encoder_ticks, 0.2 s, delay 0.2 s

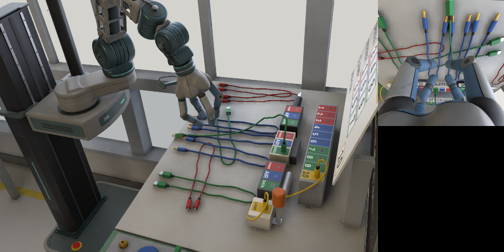R joints -42 69 11 112 -10 41 -68, 569 -37 968, 29 0 -96, 64 74 19, 34, tips 0 -27 158, 27 0 158, 0 27 157, -27 0 157. Torso joints 582. Base. Camera 953 -899 1634, -37 72 -59, 92 38 -12
1573,2837,2170,3327,1932,2520,1277,34,0,-27,158,27,0,158,0,27,157,-27,0,157,582,0,0,2048

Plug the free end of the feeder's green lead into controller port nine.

1540,2846,2153,3419,2037,2571,1213,34,0,-27,157,27,0,158,0,26,157,-27,0,158,582,0,0,2048
